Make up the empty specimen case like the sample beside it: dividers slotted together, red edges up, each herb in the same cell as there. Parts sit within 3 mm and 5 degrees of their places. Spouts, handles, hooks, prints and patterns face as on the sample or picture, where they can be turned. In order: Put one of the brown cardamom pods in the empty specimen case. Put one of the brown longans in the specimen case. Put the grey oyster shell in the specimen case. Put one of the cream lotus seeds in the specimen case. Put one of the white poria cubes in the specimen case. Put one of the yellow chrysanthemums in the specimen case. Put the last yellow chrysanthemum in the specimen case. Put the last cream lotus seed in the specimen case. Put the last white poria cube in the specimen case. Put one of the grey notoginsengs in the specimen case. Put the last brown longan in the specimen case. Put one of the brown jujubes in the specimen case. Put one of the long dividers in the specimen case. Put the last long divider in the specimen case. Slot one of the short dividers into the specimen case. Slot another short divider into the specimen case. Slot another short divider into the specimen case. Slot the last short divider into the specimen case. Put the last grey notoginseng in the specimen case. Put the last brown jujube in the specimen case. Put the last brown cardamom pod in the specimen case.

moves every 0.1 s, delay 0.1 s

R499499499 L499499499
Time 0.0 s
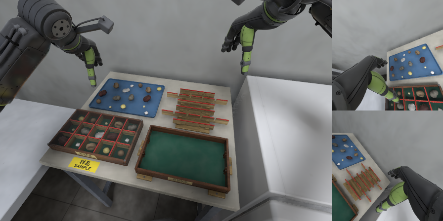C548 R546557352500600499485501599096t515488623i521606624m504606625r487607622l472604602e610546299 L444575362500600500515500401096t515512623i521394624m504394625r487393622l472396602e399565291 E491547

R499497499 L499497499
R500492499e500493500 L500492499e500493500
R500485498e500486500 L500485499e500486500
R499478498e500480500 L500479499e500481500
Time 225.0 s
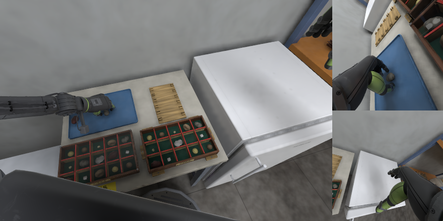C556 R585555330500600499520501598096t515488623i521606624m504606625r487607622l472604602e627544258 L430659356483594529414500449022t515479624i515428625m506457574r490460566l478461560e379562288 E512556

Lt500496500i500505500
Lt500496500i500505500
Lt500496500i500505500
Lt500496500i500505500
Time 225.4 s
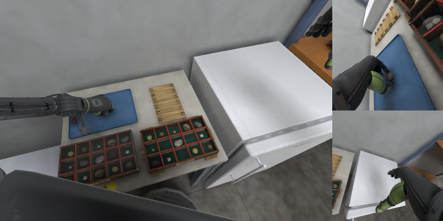C556 R585555330500600499520501598096t515488623i521606624m504606625r487607622l472604602e627544258 L430660356483594529414500449015t515475624i515434625m506457574r490460566l478461560e379563288 E512556

Lt500496500i500505500
Lt500499499i500503499
Lt500498499m500500498r500500498l501500498
Lm500500497r500500497
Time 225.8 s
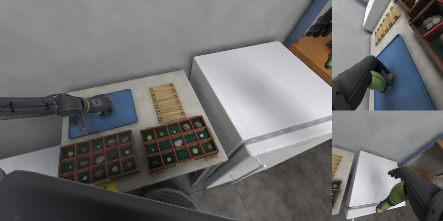C556 R585555330500600499520501598096t515488623i521606624m504606625r487607622l472604602e627544258 L430660356483594529414500449011t515473624i515437626m506457574r490460566l478461560e379563288 E512556

Ll500500498
Lm500500498r500499498l500500498
hold
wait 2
L500491499
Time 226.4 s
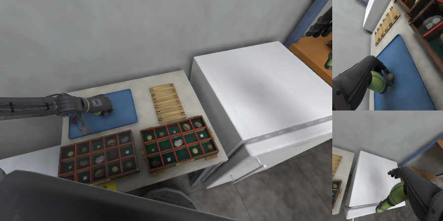C556 R585555330500600499520501598096t515488623i521606624m504606625r487607622l472604602e627544258 L430660356483594529414500449012t515473624i515437625m506456571r490459563l479461557e379563288 E512556

L502480498
L509469494499498499500
L518463489498495497500
L531470482497493496500e496494494
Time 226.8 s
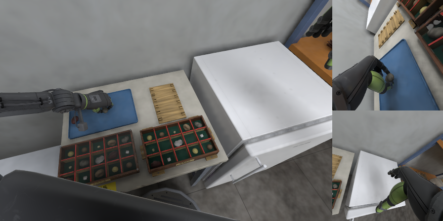C556 R585555330500600499520501598096t515488623i521606624m504606625r487607622l472604602e627544258 L432650354483594528415500448012t515473624i515437625m506456571r490459563l479461557e378559286 E512556

L541482476496491496500e502503503
L547490473495490496500e507509511
L548496472495490495500e511513516
L548498473495490495500
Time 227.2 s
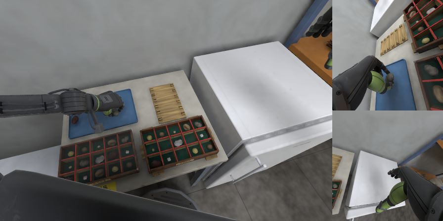C556 R585555330500600499520501598096t515488623i521606624m504606625r487607622l472604602e627544258 L450643344486597520423502436012t515473624i515437625m506456571r490459563l479461557e377559287 E512556

L547498472495490495500
L547499472496491495500
L547499471496491495500
L547499472495490495500e532525527
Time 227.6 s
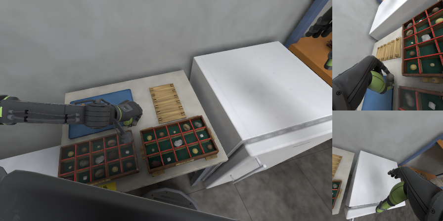C556 R585555330500600499520501598096t515488623i521606624m504606625r487607622l472604602e627544258 L470643332491599512433503426012t515473624i515437625m506456571r490459563l479461557e385567295 E512556

L547500472495490496500e538527527
L546504472496491496500e542531523
L545509473496491495500e543533517
L535520479496492496500
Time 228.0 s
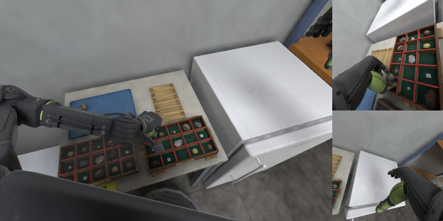C556 R585555330500600499520501598096t515488623i521606624m504606625r487607622l472604602e627543258 L491644320497600504445502417012t515473624i515437625m506456571r490459563l479461557e400579306 E512556

L522528486497494497500
L510527492
L502519497
L499509499
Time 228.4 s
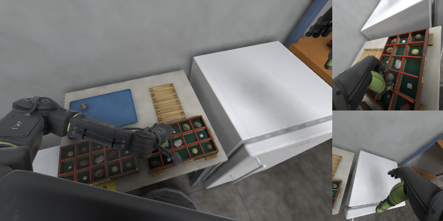C556 R585555330500600499520501598096t515488623i521606624m504606625r487607622l472604602e626544258 L500655314501600500451500413012t515473624i515437625m506456571r490459563l479461557e411591307 E512556

hold
hold
Li500501500
L499498500t500499500
Lt500501500i500499500
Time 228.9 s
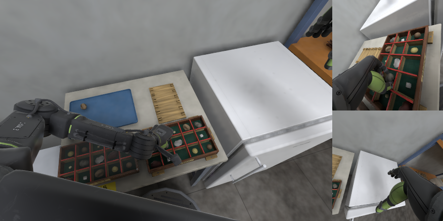C556 R585555330500600499520501598096t515488623i521606624m504606625r487607622l472604602e627544258 L500657314501600500451500413012t515473624i515437625m506456571r490459563l479461557e412593306 E512556

Lt500502500i500498500
hold
L499498499i500499500
Lt500499500i500497500m500500501r500500501l500500501
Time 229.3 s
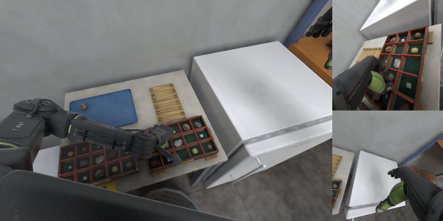C556 R585555330500600499520501598096t515488623i521606624m504606625r487607622l472604602e627544258 L500656314501600500451500413014t515475624i515436625m506456571r490459563l479461557e412592306 E512556

L499497500m500500502r500500502l500500502
L499494500
L499490499m500500502r500500502l500500502
L500487499500499500500r500501501e501494505
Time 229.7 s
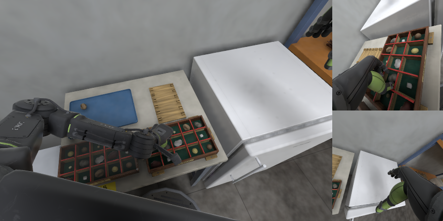C556 R585555330500600499520501598096t515488623i521606624m504606625r487607622l472604602e627544258 L499655314501600500451501413015t515474624i515433625m506456573r490459564l478461558e411592306 E512556

L500485499r500501501e502493506
L500490499
L499496499
hold
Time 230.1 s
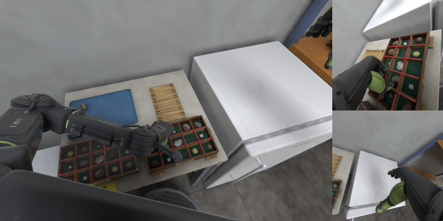C556 R585555330500600499520501598096t515488623i521606624m504606625r487607622l472604602e627544258 L500650314501600500451500413015t515474624i515433625m506456574r490460566l478461559e412590308 E512556

hold
L486499503500495500500t500506500i499493500
L471498508500489500500t500515500i499484500
L460497511500485500500i500486500
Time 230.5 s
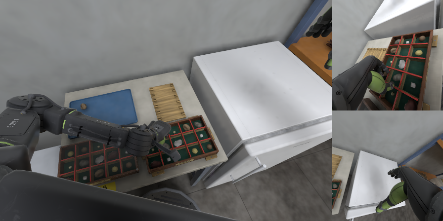C556 R585555330500600499520501598096t515488623i521606624m504606625r487607622l472604602e626544258 L495650316500600500456500410020t515477624i515429626m506456574r490460566l478461559e410589307 E512556

L455497512500483500500e470487485
L452498512500482500500e470484484
L452498513501481500500e471484483
L452499514500481500500
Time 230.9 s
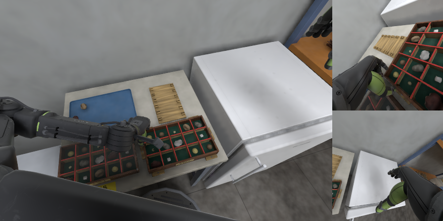C556 R585555330500600499520501598096t515488623i521606624m504606625r487607622l472604602e627544258 L476649321501600500480500402037t515489624i515417625m506456574r490460566l478461559e397584301 E512556

L453499514500482500500
L453499513500482501500
L453500512500482501500
L452500513500481500500
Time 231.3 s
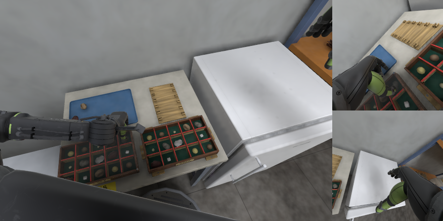C556 R585555330500600499520501598096t515488623i521606624m504606625r487607622l472604602e627544258 L456649327500600500508500400038t515489624i515417625m506456574r490460566l478461559e386577292 E512556

L453500513500481500500e485482486
L453500513500482500500e488482488
L453501513500482501500
L453501513500481501500
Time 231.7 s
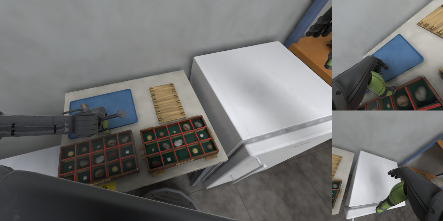C556 R585555330500600499520501598096t515488623i521606624m504606625r487607622l472604602e627544258 L435650334501600500535500406038t515489624i515417625m506456574r490460566l478461559e379569285 E512556

L453501513501481500500
L453501513501482500500
L453502513500482500500
L453503513500482501500
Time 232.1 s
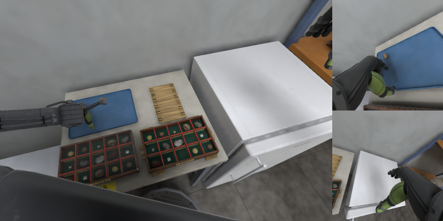C556 R585555330500600499520501598096t515488623i521606624m504606625r487607622l472604602e627544258 L415651340501600500560500420038t515489624i515417625m506456574r490460566l478461559e375564280 E512556

L455502513500482501500
L461502511500485500500
L470501508500488500500
L484500503500493501500
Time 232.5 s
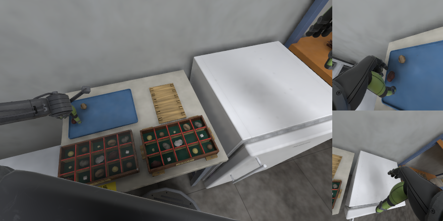C556 R585555330500600499520501598096t515488623i521606624m504606625r487607622l472604602e627544258 L397653345501600500577499437038t515489624i515417625m506456574r490460566l478461559e374563279 E512556

hold
hold
L501499499
L501500499501499500500t500494500i500505500
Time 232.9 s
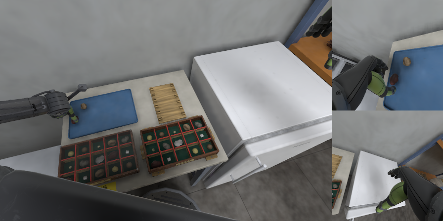C556 R585555330500600499520501598096t515488623i521606624m504606625r487607622l472604602e627544258 L394653346500600500580500440038t515489624i515417625m506456574r490460566l478461559e374563279 E512556

L502502499501493500500
L503505498500487500500t500495500i500505500
L503508498500487500500t500496500i500504500
L502511498500491500500t500499500e507507511
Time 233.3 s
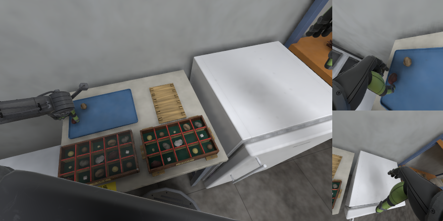C556 R585555330500600499520501598096t515488623i521606624m504606625r487607622l472604602e627544258 L395655346500600500587500450029t515484624i515423625m506456574r490460566l478461559e376565281 E512556

L501510498t501489499i501513498m500500499r500500498l501500499
L501508499500499500500t500496500i500505499m500501500r500499500l501500500
L501505498t500501500i500498500m500500501r500500501
Li499493501
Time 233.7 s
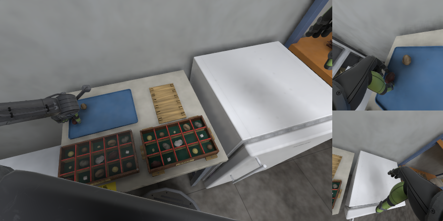C556 R585555330500600499520501598096t515488623i521606624m504606625r487607622l472604602e627544258 L395660345500600500590500456018t515477624i516431624m506457574r490460565l479461559e378568284 E512556

hold
Li500499500
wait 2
Lt500495500i500504500
hold
Li500504500
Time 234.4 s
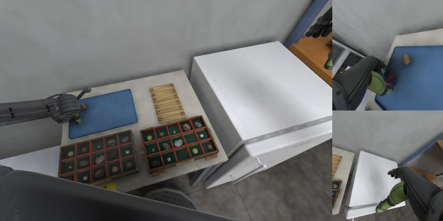C556 R585555330500600499520501598096t515488623i521606624m504606625r487607622l472604602e627544258 L396660345500600500590500455024t515480624i515427625m506456574r490460566l479461559e378568284 E512556

Lt500497500i500504500
Lt500497500i500504500
Li500504500
Lt500501500i500501500
Lt500499500i500502500m500500498r500500498l500500499
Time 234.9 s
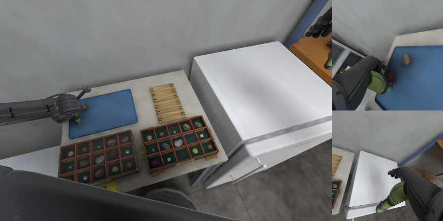C556 R585555330500600499520501598096t515488623i521606624m504606625r487607622l472604602e627544258 L395660345500600500590500455016t515475624i515432626m506456574r490460566l479461559e378568284 E512556

Lt500497499i500503499m500500497l500500498
Lm500500497r500500498
Lt500497500r500499498l500500498
Lm500500499
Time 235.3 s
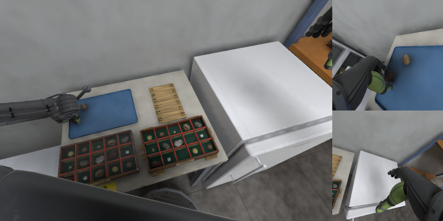C556 R585555330500600499520501598096t515488623i521606624m504606625r487607622l472604602e627544258 L395660345500600500590500455014t515474624i516434625m506456571r490460564l479461558e378568284 E512556

hold
L500494499m500500499
L500486499i500501500
L505475499500502500500t500498500
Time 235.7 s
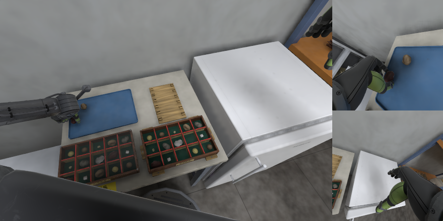C556 R585555330500600499520501598096t515488623i521606624m504606625r487607622l472604602e627544258 L395658345500600500590500455013t515474624i516434625m507456570r490459563l479461557e378567284 E512556

L514466497500506500500
L526467494500511500500i500502500
L539476492500515500500
L548487491500517500500
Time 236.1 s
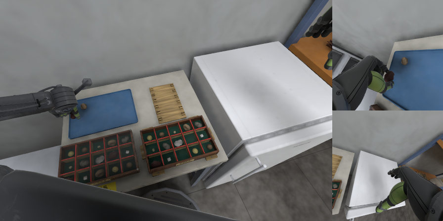C556 R585555330500600499520501598096t515488623i521606624m504606625r487607622l472604602e627544258 L403646344500600500584500445013t515473624i516434625m507456570r490459563l479461557e375563281 E512556

L552494491500518500500t500498500i500503500
L552498490500518500500
L552499490500518500500t500497499e512513517
L552499490500518500500t500496499i500503499e515513520
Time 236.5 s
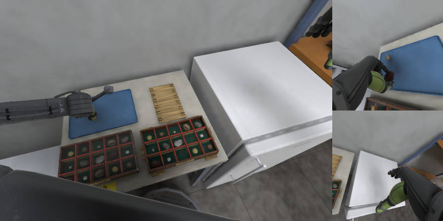C556 R585555330500600499520501598096t515488623i521606624m504606625r487607622l472604602e627544258 L425643340500600500566500425012t515473625i515435625m507456570r490459563l479461557e378567285 E512556

L552499490500518500500i500504499
L551500489500518499500
L552500489500518499500
L552499490500518500500
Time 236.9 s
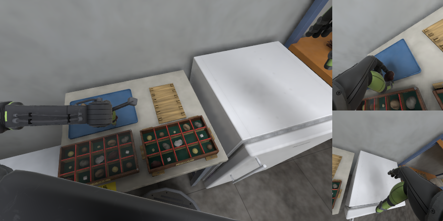C556 R585555330500600499520501598096t515488623i521606624m504606625r487607622l472604602e627544258 L448643336500600500544500410011t515472624i515436625m507456570r490459563l479461557e385573293 E512556

L552499490500518500500e527515523
L552499490500518499500e529512523
L551499491500518499500e531513521
L551499491500518500500e533514519
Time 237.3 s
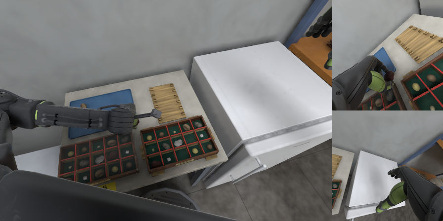C556 R585555330500600499520501598096t515488623i521606624m504606625r487607622l472604602e627544258 L470643332501600500518500402011t515472624i515436625m507456570r490459563l479461557e397580302 E512556

L551499490500518500500e536511519
L551499490500518499500e535509517
L551499490500518499500e536508515
L551499490500518500500e538507514
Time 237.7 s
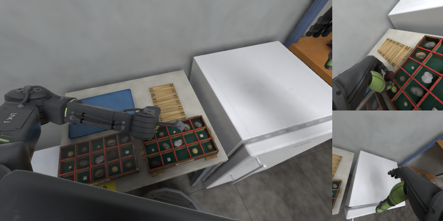C556 R585555330500600499520501598096t515488623i521606624m504606625r487607622l472604602e627543258 L493643328501600500491500400011t515472624i515436625m507456570r490459563l479461557e411585311 E512556

L550500490500518500500e538504513
L550503490500518499500e538504510
L549506491500518499500e537504507
L542514492500516499500e532506503
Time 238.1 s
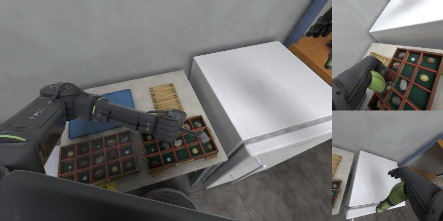C556 R585555330500600499520501598096t515488623i521606624m504606625r487607622l472604602e626544258 L515644323500600500464500407011t515472624i515436625m507456570r490459563l479461557e428588316 E512556

L528525494501511499500e522510498
L514527496500507499500
L504521498
L499512499
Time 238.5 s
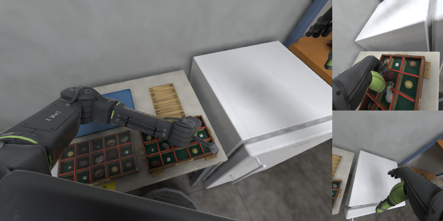C556 R585555330500600499520501598096t515488623i521606624m504606625r487607622l472604602e626544258 L526654321500600500450500413011t515472624i515436625m507456570r490459563l479461557e438591316 E512556

L498505500
hold
hold
hold
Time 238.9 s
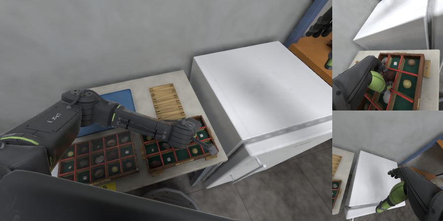C556 R585555330500600499520501598096t515488623i521606624m504606625r487607622l472604602e626544258 L526656321501600500450500413011t515472624i515436625m507456570r490459563l479461557e438593315 E512556

hold
hold
L498499499
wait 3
Lt499499500i500502500
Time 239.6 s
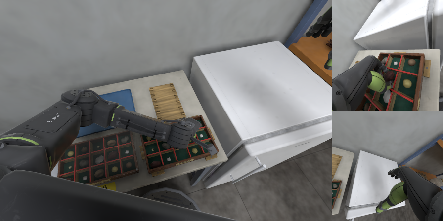C556 R585555330500600499520501598096t515488623i521606624m504606625r487607622l472604602e626544258 L526656321501600500450500413011t515472624i515436625m507456570r490459563l479461557e438593315 E512556

L499498500t499500500i500501500
Lt500502500i500498500
L499497499
L499498499
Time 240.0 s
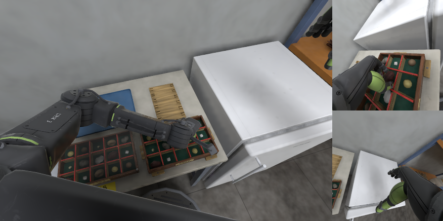C556 R585555330500600499520501598096t515488623i521606624m504606625r487607622l472604602e626544258 L526656321501600500450500413013t514474624i515435625m507456570r490459563l479461557e438593315 E512556

hold
L499498500
L499497499i500499500m500500502r500500501l500500501
L499495499r500500502l500500502
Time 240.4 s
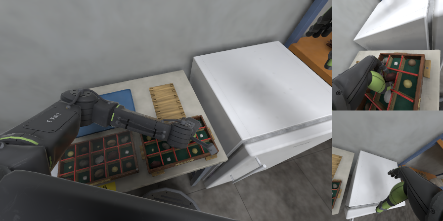C556 R585555330500600499520501598096t515488623i521606624m504606625r487607622l472604602e626544258 L526655322501600500450500413014t515474624i515434625m507456570r490459563l479461557e438593315 E512556

L499492499i500499500m500500502
L499487500m500500502r500500502l500500502
L499486500
L499490499m500500502
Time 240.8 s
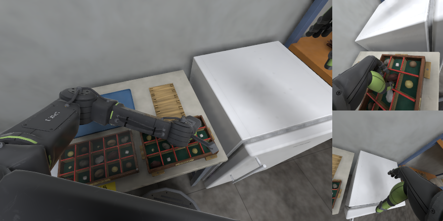C556 R585555330500600499520501598096t515488623i521606624m504606625r487607622l472604602e626544258 L526652322501600500450500413015t515474624i515432625m507456573r490459565l478461559e438592316 E512556

hold
hold
hold
L486499504501494500500t501512500i500488500
L471498509501488500500t501515500i500485500r500501500e482498498
